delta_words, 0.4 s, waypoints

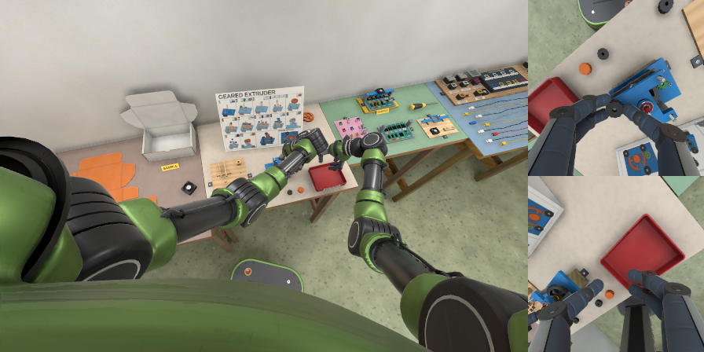R 274 833 480, -19 98 9, 88 21 -42, 33, tips 0 -26 146, 12 24 147, -12 24 147. L 118 848 474, 3 100 -1, -89 3 45, 16, tips 0 17 144, 12 -15 146, -12 -16 146. Base. Head 13 63. Camera 964, 0 89 45, 100 0 0

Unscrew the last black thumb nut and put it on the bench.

R away 1 close 1t500500500i500500500m500500500 L away 1 ccw 58 close 16t500488496i500509497m500510497 B500500500
